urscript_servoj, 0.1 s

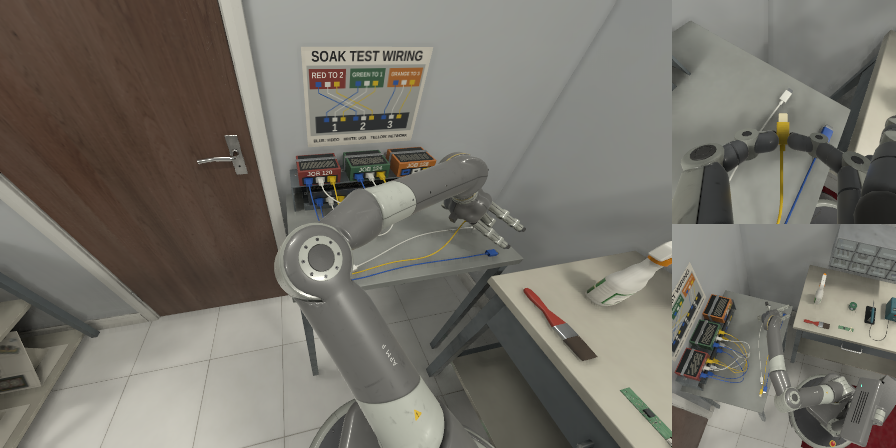R joints -68 55 -100 106 40 57 67, 681 -54 95, 49 -42 -76, -57 -82 9, 10, tips 0 -19 157, 30 126 156, 0 14 159, -30 120 161. Torso joints 500. Base. Head 17 41. Camera 37 207 558, 71 20 -67, 28 -96 1
servoj([-1.1837, 0.9607, -1.7453, 1.8480, 0.6908, 0.9969, 1.1687])
rq_move(239)
set_thumb([0.000, -0.019, 0.157])
set_index([0.030, 0.126, 0.156])
set_middle([0.000, 0.014, 0.159])
set_ring([-0.030, 0.120, 0.161])
set_torso([0.500])
set_base([0.000, 0.000, 0.0000])
set_head([0.2886, 0.7211])

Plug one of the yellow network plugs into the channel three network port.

servoj([-1.2061, 0.8844, -1.7021, 1.8508, 0.7397, 0.9356, 1.0623])
rq_move(255)
set_thumb([0.000, -0.002, 0.147])
set_middle([0.000, -0.013, 0.141])
set_ring([-0.030, 0.126, 0.155])
set_base([0.000, 0.000, 0.0001])
